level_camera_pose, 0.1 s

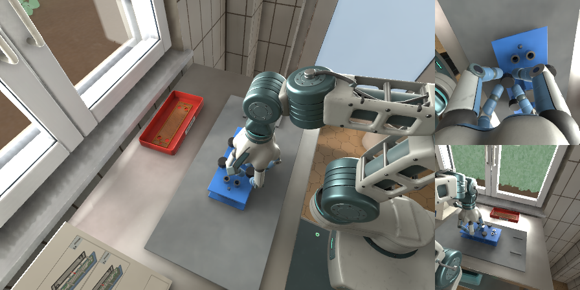R 82 555 314, 0 100 0, -13 0 99, 33, tips 0 -26 157, 25 0 158, 0 26 157, -26 0 157. Base. Camera 1570, -1 81 59, 100 2 0
R520639329500600500487500599033t500500500i500500500m500500500r500500500 B500500500

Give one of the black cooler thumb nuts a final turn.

R521639329500600500487500599024t500506500i494500500m500496500r504500500
